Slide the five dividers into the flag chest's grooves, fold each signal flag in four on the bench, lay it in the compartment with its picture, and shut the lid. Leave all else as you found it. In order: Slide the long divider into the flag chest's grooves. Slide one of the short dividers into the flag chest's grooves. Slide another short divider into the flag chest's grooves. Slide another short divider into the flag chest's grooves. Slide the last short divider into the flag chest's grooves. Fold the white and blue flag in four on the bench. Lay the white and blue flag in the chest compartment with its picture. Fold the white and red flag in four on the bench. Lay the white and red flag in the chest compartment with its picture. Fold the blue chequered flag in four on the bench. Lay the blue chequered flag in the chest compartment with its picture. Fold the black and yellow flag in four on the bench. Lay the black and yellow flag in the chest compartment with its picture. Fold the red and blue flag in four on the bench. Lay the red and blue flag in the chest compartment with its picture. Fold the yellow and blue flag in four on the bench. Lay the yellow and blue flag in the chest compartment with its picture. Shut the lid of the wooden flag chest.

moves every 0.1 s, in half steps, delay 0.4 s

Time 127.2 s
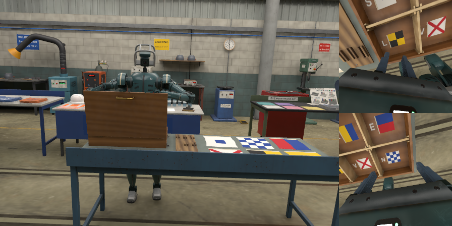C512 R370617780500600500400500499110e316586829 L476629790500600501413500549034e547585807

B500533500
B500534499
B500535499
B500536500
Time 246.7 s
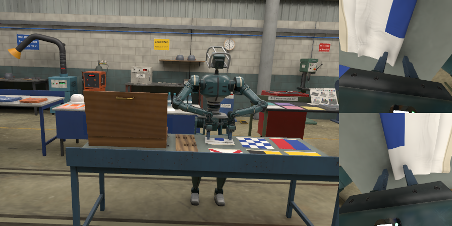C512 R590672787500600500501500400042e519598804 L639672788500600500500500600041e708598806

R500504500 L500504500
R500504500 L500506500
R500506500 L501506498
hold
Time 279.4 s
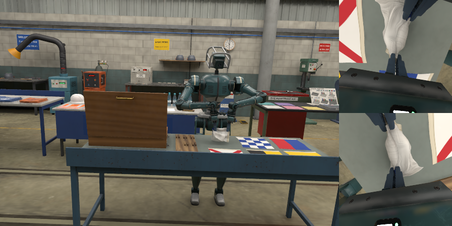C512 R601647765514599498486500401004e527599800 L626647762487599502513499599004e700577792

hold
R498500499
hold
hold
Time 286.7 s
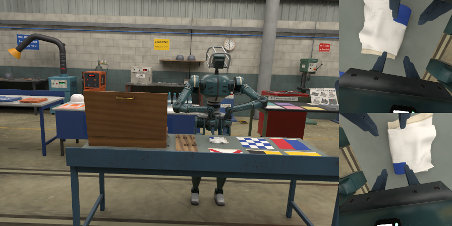C512 R601662792514599500501500400047e520608811 L626662792486599500499500600046e705587798

R498526499493500501500 L496524498494500499500
R498512499496500500500 L498512499
L500504500
hold
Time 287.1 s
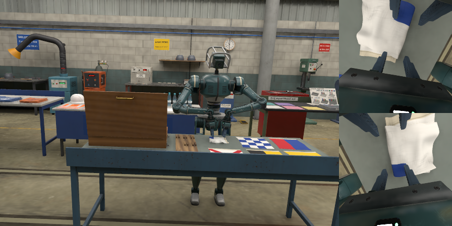C512 R600669791514599494501494400047e520610814 L625670791486599494500506600046e703592799

hold
L500500500
R500502500 L500502500
R500506500 L498504499
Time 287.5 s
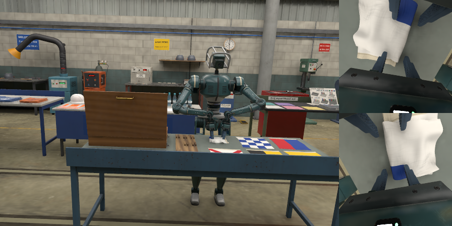C512 R600672791514599491501491400047e520611814 L624672791487599492500508600046e702593799

R500506500 L498504499
R500504500 L500504500
R501504498 L500504500
R503504499 L500504500
R502504501 L498504499
R500504500
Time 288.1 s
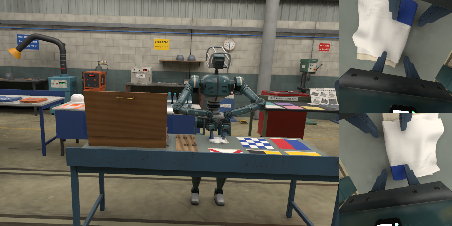C512 R600673791514599491501491400047e520611815 L624673791487599492500508600046e702594799

L500502500
hold
hold
hold
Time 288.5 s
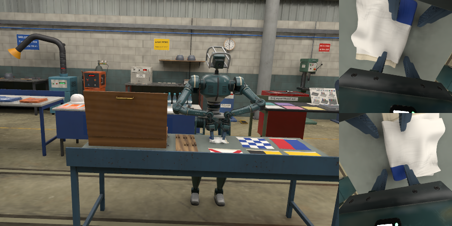C512 R600673791514599491501491400047e520611815 L624674791487599492500508600046e702594799

R499504497500500500486 L500500496500500500486
R500504491 L499500488
R500504487 L499500488
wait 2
L501500498
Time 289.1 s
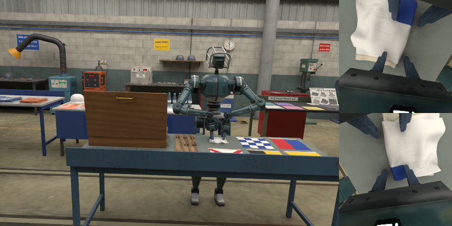C512 R600673791514599492501491400046e520611815 L624674791487599492500508600045e702594799

hold
hold
hold
R500504496500500500490 L500500496500498500490
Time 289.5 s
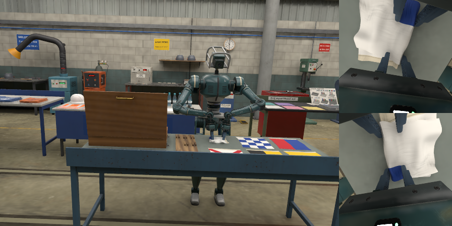C512 R600673789514599491501491400033e521611814 L624674789487599492500508600032e702594799

R499504488500500500490 L499502488500500500490
R500504487500500500490 L499502488500500500490
hold
R498504499500500500497
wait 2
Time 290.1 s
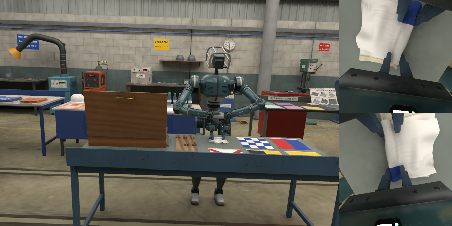C512 R600673788514599491501491400023e521611814 L624674788487599492499508600022e701594799

L500502500
hold
hold
R499504497502500501492 L500502496500500500491
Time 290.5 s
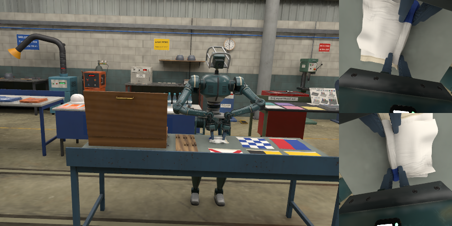C512 R600673787514599491501490400017e521611814 L624674787487599491499508600017e701593799

R499504493502500501492 L500502491500500500491
R500504491502500501493 L500504491500500500494
hold
L500502496
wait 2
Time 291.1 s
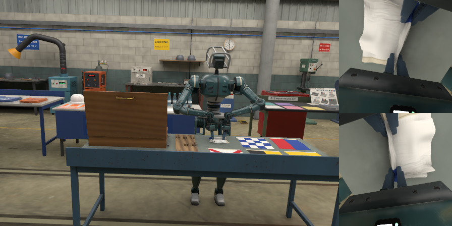C512 R600673786514599491501491400008e521610813 L624674786486599491499509600008e701593799

hold
hold
R497494496 L501492498
R496480494 L502478496
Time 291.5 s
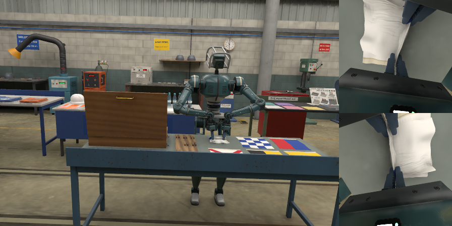C512 R600673786514599492501491400005e522610813 L624674786487599491499509600006e701593799

R496464494 L501462494
R497450492 L502448492
R495438482498502499500 L502434481498502499500
R494430471497502501500 L503428470497502501500
R496430458497500501500 L502430459496500500500
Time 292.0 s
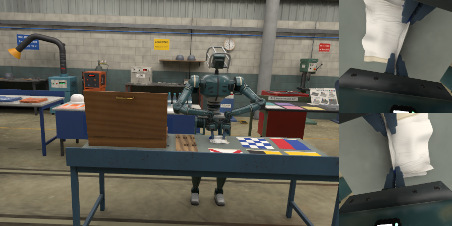C512 R600669785514599492501491400004e521609812 L624669785486599491499509600006e702591798

R496434449495500502500 L501432452
R496436445493500501500 L500434445494500499500e498456486
R496438445493500501500 L500436445492500498500
R496436445493500501500 L501434443492500498500
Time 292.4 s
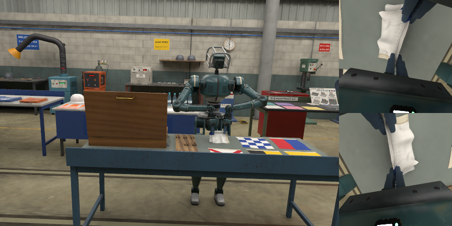C512 R600656780514598490500490401004e520605809 L624656781486598490500510599006e704586797

R497434443492500503500 L501434443491500500500
R497434443490500502500 L500434445489500499500
R498436445488500501500 L500434445489498499500
R496446454490500502500 L500444453491498500500
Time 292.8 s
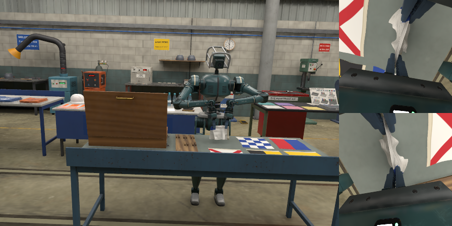C512 R600642769515598485500485401004e521599803 L624642769486598485500515599006e704577794

R498454459493500501500 L502452459491500500500
R498466468493500501500 L502464468494500499500
R497476479 L502476479496500500500
R496488489497502501500 L502488487
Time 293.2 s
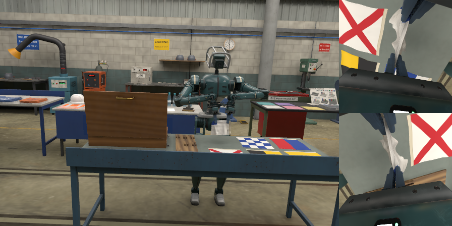C512 R600626756514596477501477403004e524590797 L624627756486597478500522598006e703568792

L503496495
R498502499
hold
hold
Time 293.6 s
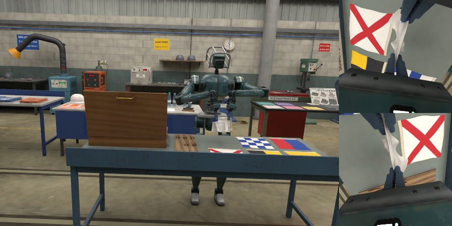C512 R600621751514596474501474403004e525587795 L624621752486596475500525597006e702566791

hold
hold
hold
hold
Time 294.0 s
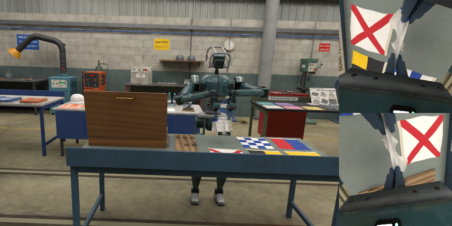C512 R600620751514595474500474404004e525587795 L624621751486596475500525597006e702566791

hold
hold
hold
hold
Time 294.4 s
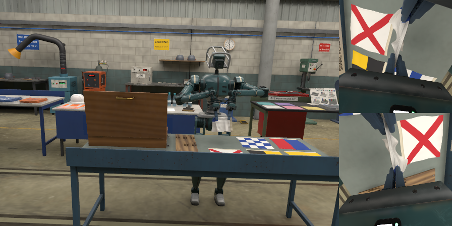C512 R600620751514595474500474404004e525587795 L624621751486596475500525597006e702566791

hold
hold
hold
hold
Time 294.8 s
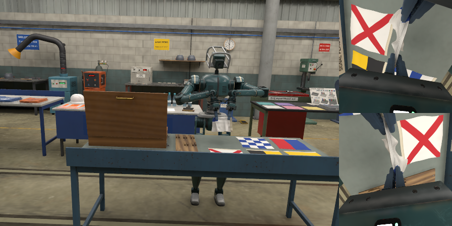C512 R600620751514595474500474404004e525587795 L624621751486596475500525597006e702566791

hold
hold
B500498500
B500495500
B500492500
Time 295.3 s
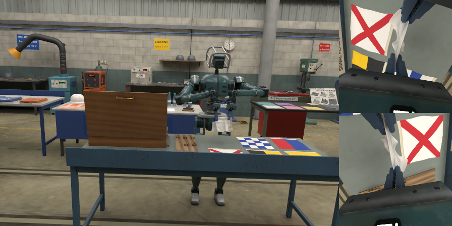C512 R600620751514595474500474404004e525587795 L624621751486596475500525597006e702566791

B500490500
B500487500
B500485500
B500482500
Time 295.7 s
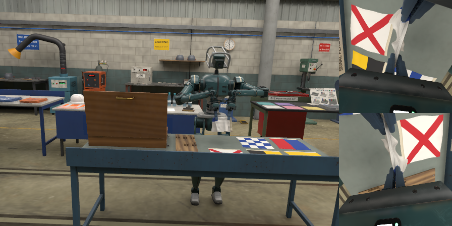C512 R598620751514595474500474404004e523587795 L623621751486596475500525597006e700566791

B500480500
B500478500
B500477500
B500475500
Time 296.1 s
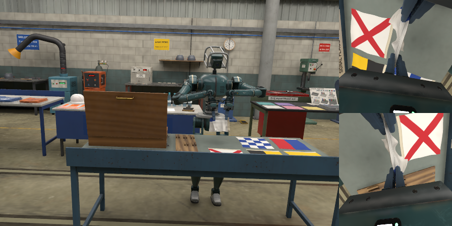C512 R594620751514595474500474404004e519587795 L618621751486596475500525597006e696566791

B500472500
B500469500
B500468500
B500467500
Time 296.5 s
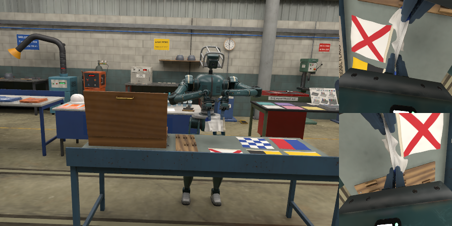C512 R584620751514595474500474404004e510587795 L608621751486596475500525597006e687566791

B500466500
B500465500
B500464500
B500462500
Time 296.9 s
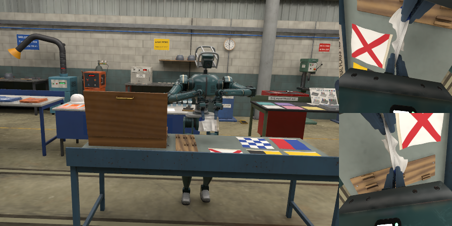C512 R571620751514595474500474404004e496587795 L595621751486596475500525597006e673566791

B500461501
B500460501
B499461500
B499460500
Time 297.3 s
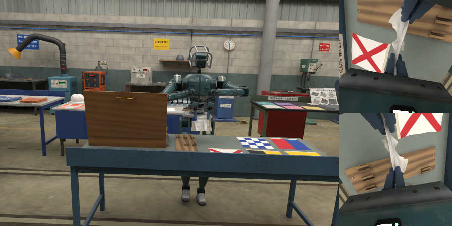C512 R556620751514595474500474404004e481587795 L580621751486596475500525597006e658566791

B500459500
B500460500
B500461500
B500461500
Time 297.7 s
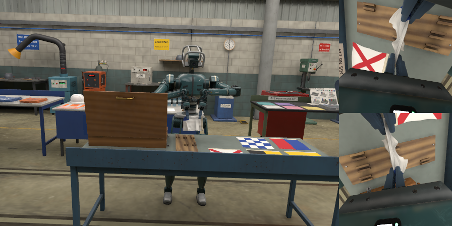C512 R537620751514595474500474404004e460587794 L561621751486596475500525597006e637566791

B500460500
B500462500
B500463500
B500464500
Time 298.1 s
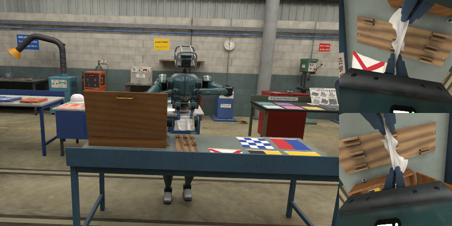C512 R521620751515595474500474404004e447587794 L546621751486596475500525597006e624566791

B500465500
B500466500
B500468500
B500469500
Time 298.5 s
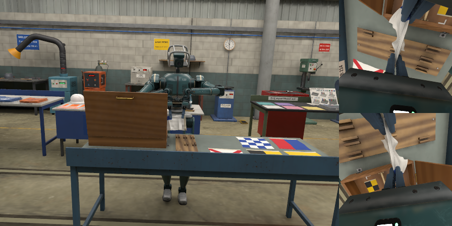C512 R504620751515595474500474404004e430587794 L529621751486596475500525597006e607566791

B500470500
B500473500
B500475500
B500477500
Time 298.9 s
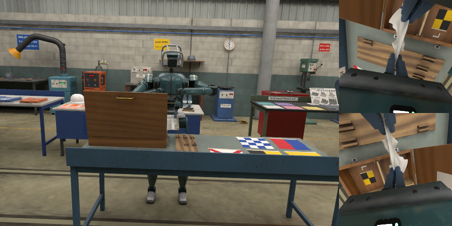C512 R490620751515595474500474404004e415587794 L514621751486596475500525597006e592566791

B500479500
B500481500
B500484500
B500486500
